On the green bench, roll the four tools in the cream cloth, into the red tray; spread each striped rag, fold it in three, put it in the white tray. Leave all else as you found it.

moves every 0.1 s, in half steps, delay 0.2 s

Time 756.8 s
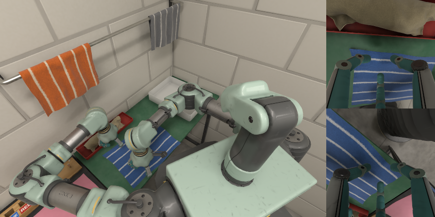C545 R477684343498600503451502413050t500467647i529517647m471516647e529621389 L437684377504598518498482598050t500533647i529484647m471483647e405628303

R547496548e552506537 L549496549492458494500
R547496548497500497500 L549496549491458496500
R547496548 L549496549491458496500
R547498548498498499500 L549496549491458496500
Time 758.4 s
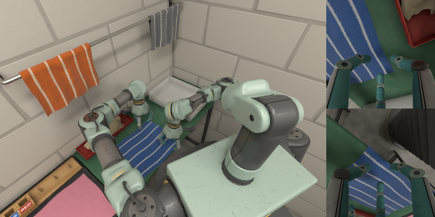C545 R508689376492600500451496413050t500467647i529517647m471516647e574631409 L469689411501600493415504552050t500533647i529484647m471483647e441622351

R523510523 L524510525496478500500
R515506511 L513504514497488501500
hold
hold
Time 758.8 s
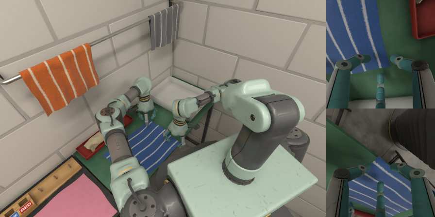C545 R513691381490599500452495413050t500467647i529517647m471516647e582633409 L474691417501599489408505539050t500533647i529484647m471483647e450623356

R499496497
hold
hold
hold
R499498497 L500498496
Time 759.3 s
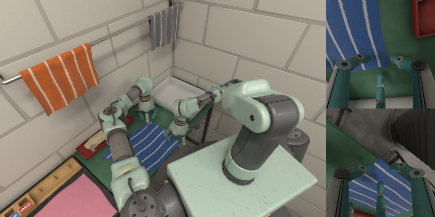C545 R513691381490599500452495413050t500467647i529517647m471516647e583633409 L474691417501599489408505539050t500533647i529484647m471483647e451623357

R497498497 L499498493
hold
hold
hold
hold
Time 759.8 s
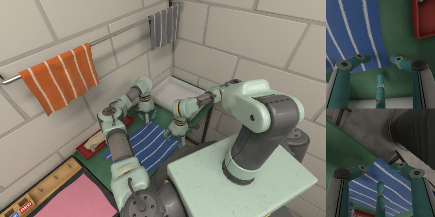C545 R512691381490599500452495413050t500467647i529517647m471516647e582633409 L473692416501599489408505539050t500533647i529484647m471483647e450623356

R501504498 L501502498
R500510500 L503508499
R500514500e504524495 L503512499
R500514500 L504512500501500498500
R500516500 L503512499
R500514500 L503510499
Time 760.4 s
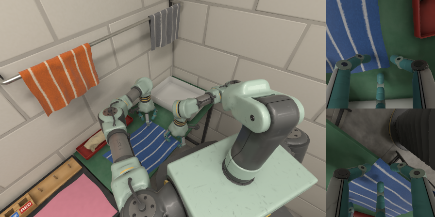C545 R512693381490599500452495413050t500467647i529517647m471516647e583636408 L474693417501599489408505539050t500533647i529484647m471483647e451624356

L501506498
L501502498
hold
hold
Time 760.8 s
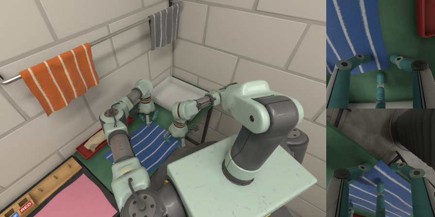C545 R512695381490599500452495413050t500467647i529517647m471516647e583638408 L474695417502599489408506539050t500533647i529484647m471483647e452626357

hold
R499500497
L502500496
R499502497
L500502496
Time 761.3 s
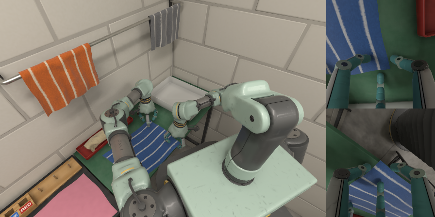C545 R512696381490599500452495413050t500467647i529517647m471516647e583638408 L474696417502599489408506539050t500533647i529484647m471483647e452626357

L500502496
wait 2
R501500498t500502499i497498499m504498499 Lt500497499i496502499m504502499
Rt500506498i492495497m508496497 Lt500493498i490505497m509505497
R501502498t500510497i487493495m513493495 Lt500489497i486508495m515508495
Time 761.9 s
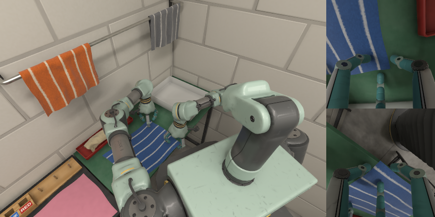C545 R512696381490599500452495413050t500467646i529516647m471516647e583639408 L474696417502599490408506539050t500533647i529484647m472484647e452626357

Rt500510498i488493496m512493496 Lt500490497i488507495m513507495
R499500497t500496502i505503502m495503502 L502500496t500505502i506497502m494497502
R501498498 L500496496t500508503
hold
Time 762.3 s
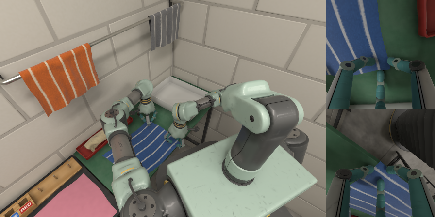C545 R512697381490599500452495413025t500477644i517510643m483510643e583639408 L474696417502599489408506539023t500522643i516491642m485491642e452626357

Rt500493502 Lt500507502
Rt500494502 L499500497
Rt500493502 Lt500505501m498499501
Rt500495502 Lt500503501m499499501
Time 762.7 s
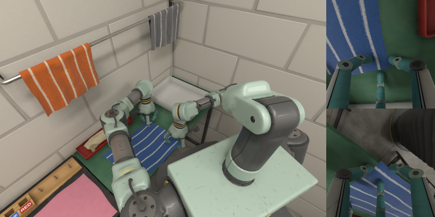C545 R512696381490599500452495413045t500471646i527515646m473516646e583639408 L474696417502599490408505539045t500530646i527485646m474485646e452626356

R501500498t500500501i498499499m502499499 Lt500499500i497502499m503501499
Rt500505499i493496498m507496498 Lt500493498i491505497m508505497
R501502498t500509497i488493496m512493496 Lt500489497i486508495m514508495
Rt500510497i489493496m511493496 Lt500489497
Ri492495498m508495498 L502500496m507504498
Rt500494503i506503504m494503504 Lt500506503i508495504m492495504
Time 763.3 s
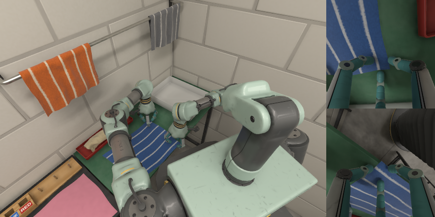C545 R512697381490599500452495413025t500478644i517510643m483510643e583639408 L474696417502599489408506539022t500521644i515491642m485491642e452626357

Rt500493503i508505504m492505504 L500500496
R499500497t500494503i506504503m494504503 L500500496t500506503i507496504m493496504
Rt500496502 L499504497t500505503m496498502
Li501500501
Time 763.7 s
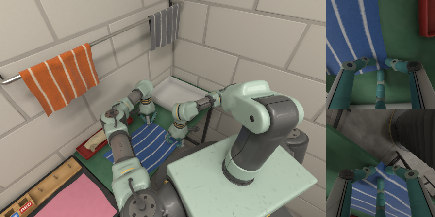C545 R512696381490599500452495413033t500477645i521512646m478512646e583639408 L474696417502599490408505539032t500523645i522487646m480488645e452626357

Rt500500501i498499499m503498499 L499504497t500501501i498501500m500500501
R500502500t500506498i491494496m509494496 L499504497t500496499i491505497m507504498
Rt500511495i484490492m516490492 L499502497t500491496i485508493m513508494
Rt500513494i483490491m517490491 Lt500491497
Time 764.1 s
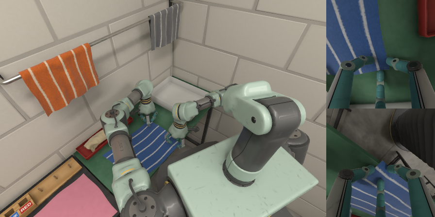C545 R512696381490599501451496413029t500478645i519511645m481511645e583639408 L474696417501599490408505539029t500522646i520489646m481489645e452626357

Rt500510496i488493494m512493494 Li492504497m507505497
Ri493496498m507497498 Lt500499501i500500501m500500501
Rt500489506i513508508m487508508 L500498496t500502502i503498503m497498503
R499500497 L500500496i504498503m496498503
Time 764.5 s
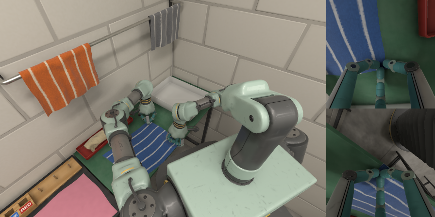C545 R512697381490599500452495413000t500490640i506503639m494502639e583639408 L474697417502599489408506539005t500514643i508495641m492495641e452627356

Rm488508506 Lt500503502i504498503m496498503
R499504497t500493503i507505503 L500504496i504498502
Rt500494503i506504503 Lt500503502m497498502
R501504498t500495503m501500500 L499502497i502499501m497498502
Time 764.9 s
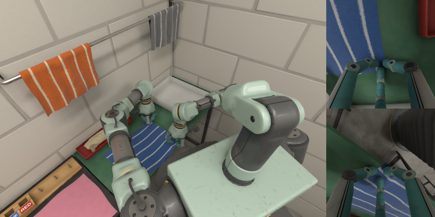C545 R512697381489599500452495413021t500482645i515508644m482510646e583639408 L474697417502599490408505539011t500514644i512493644m489494644e452627356

R502502501t500499501i501501501m503498499 Lt500504502i502499501m496498502
Rt500503499i496498499m508496497
Rt500507497i490494496m512493494 Li502499501m495497502
R501502498t500511495i486491492m515491491 Lt500505503m495497503
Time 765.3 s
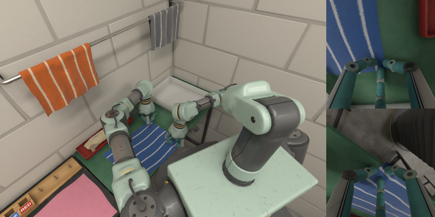C545 R512697381490599500452495413020t500482645i515509645m484509646e583639408 L474697417502599490408506539014t500514644i515491645m489493644e452627356

Ri489493494m511493494 Lt500506503m494497503
Rt500493504i508505505m491505505 Lm493497504
Lt500507503
L500504496t500507503m493497503
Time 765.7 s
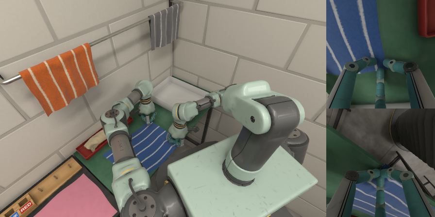C545 R512697381490599500452495413001t500490642i507503641m493503641e583639408 L474696417502599490408506539017t500515645i516491646m487492645e452626356

Rt500493503i506504503 Lt500507503m492497503
Rt500494502i506504502 Lt500507503m492496503
Rt500494502i506504502 Lt500507503m492497503
Rt500494502i507504502 Lt500507503
Ri506503503 Lt500507503m493497503
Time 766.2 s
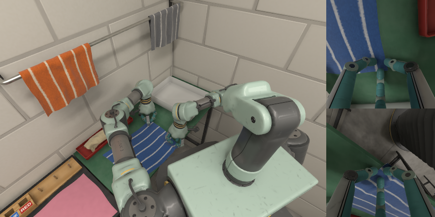C545 R512696381489599500452495413019t500483646i514509645m483509646e583639408 L474696417502599490408506539020t500518646i516491646m484490646e452626356

Rt500494503i506503503 Lt500507503
Lm493498503
Rt500493503i508503503m499501501 Lt500508502i501499500m493498503
Rt500483502i516508502m492505501 L497500497t500517501i508495500m484494502
R501502498t500476501i523512501m487507500 L497490497500498500500t500525500i513492500m477490501
Rt500475500i524512500 L499486497499490502500t500525500m476489501
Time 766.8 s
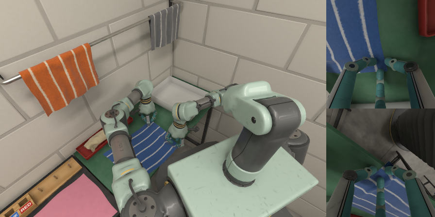C545 R512696381489599500452495413023t500481647i516510646m483510647e583639408 L474696417502599490408506539023t500520647i516490646m483489647e452626357

R503500499t500479500i509505499 L501486498499480502500t500511499m481491499
R503498499i497499499m497502500 L503488497498470504500t500496499m495497499
R503496499i492497500 L503490497500462504500t500490499m507503499
R501492498t500498500i494497500 L503492497500458506500t500491500m511505500
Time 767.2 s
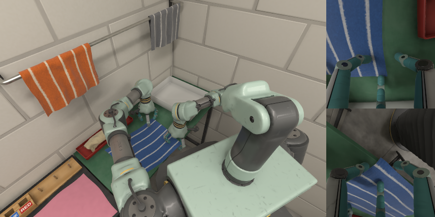C545 R512696381490599501452496413063t500458646i537521647m471516646e583638408 L474694417502599490406505532066t500544647i528483646m460478647e452625357

R501492498t500502500 L503494497500458504500
R502490496t500510500 L503494497498458504500
R502490496t500511500 L503496497500458504500
Rt500510500 L503496497500458506500
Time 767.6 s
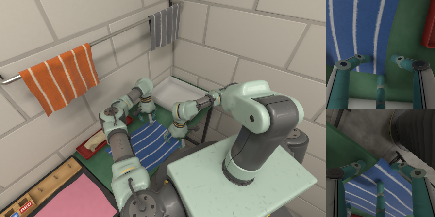C545 R512695381490599500452495413060t500455646i530517647m471517647e583638408 L475694417501599490400502509053t500534647i529483646m469482647e452623357

R499492497 L506496496500458506500
R499492497 L506496496498458504500
R499490497 L505496498500458504500
L503496497500458504500
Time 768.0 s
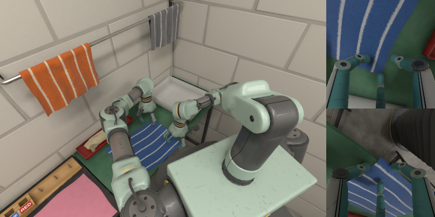C545 R512694381490599500452495413053t500466647i530517647m471517647e583637408 L475693417501599489401499483052t500534647i529483646m470483647e452622357

R500492500 L503496497500458504500
R500492500 L503496497498458504500
R498490499 L503496497500458504500
R498492499 L503496497500458504500e510492507
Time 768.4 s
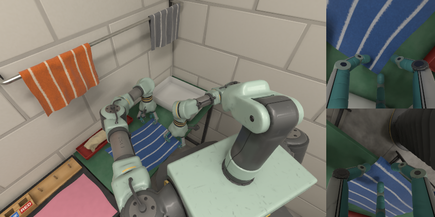C545 R512693381490599500452495413052t500466646i530517647m471517647e583636409 L476693417501599489409496459052t500534647i529483646m470483647e453621358

R498492499 L502498496500460506500
R498492499 L499498497500460504500
R498492499 L500498496500458504500
R498494499 L499498497500458504500
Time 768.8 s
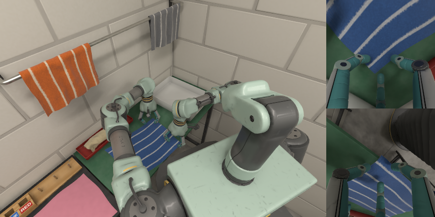C545 R512692381490599500452495413052t500466646i530517647m471517647e582635409 L476693417500599489424493436052t500534647i529483646m470483647e453619358

L500498496498458504500
R498496499 L501498498500458504500
R498496499 L502496496500458504500
L500498496500458504500
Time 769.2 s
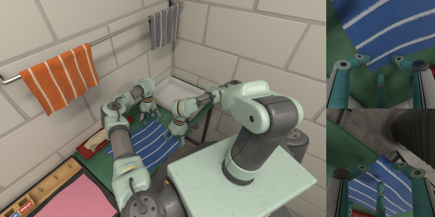C545 R512692382490599500452495413052t500466646i530517647m471517647e582635409 L476693417501599489440492421052t500534647i529483646m470483647e454618358

L500498496500458504500
L500500496500458504500
R498498499 L501498498500458504500
L502500496498458504500e515494506
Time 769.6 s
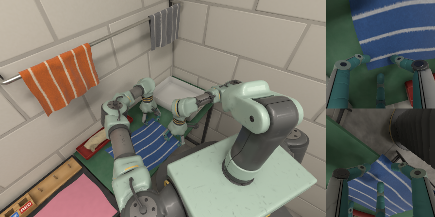C545 R512692382490599500452495413052t500466646i530517647m471517647e582634409 L476694417501599489462491408052t500534647i529483646m470483647e454617358

L499498497498458504500
L499498497500460504500
L501498498500464504500
R499496497 L502500496500470504500
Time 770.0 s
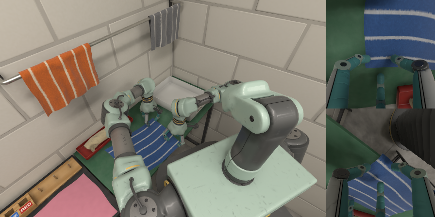C545 R511692382490599500452495413052t500466646i530517647m471517647e582634409 L476694417501599489486489402052t500534647i529483646m470483647e455615359

L502500496501476503500
L500498496499484502500
hold
L500496496500496500500
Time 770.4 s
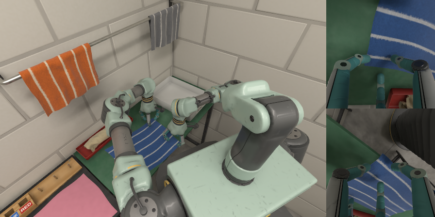C545 R511691382490599500452495413052t500466646i530517647m471517647e582634409 L477694417501599489504489401052t500534647i529483646m470483647e455614359

hold
hold
L501498498
L506498502500502500500
